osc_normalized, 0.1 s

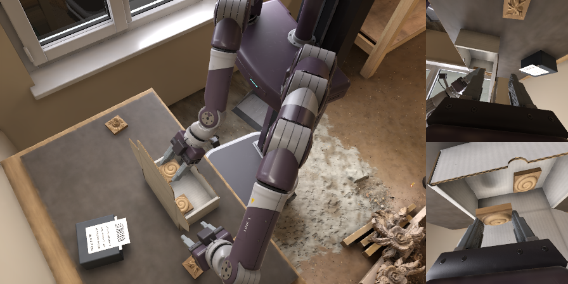R 477 169 128, 64 9 -76, -15 99 -1, 57. L 504 407 206, 12 -68 -72, 99 17 0, 50. Base. Camera 627 662 1115, -27 -45 -85, -90 44 4

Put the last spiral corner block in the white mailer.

[0.010, 0.002, -0.045, 0.000, 0.000, 0.000, -0.09, 0.000, 0.000, 0.000, 0.000, 0.000, 0.000, -0.06, 0.000, 0.000, 0.000]
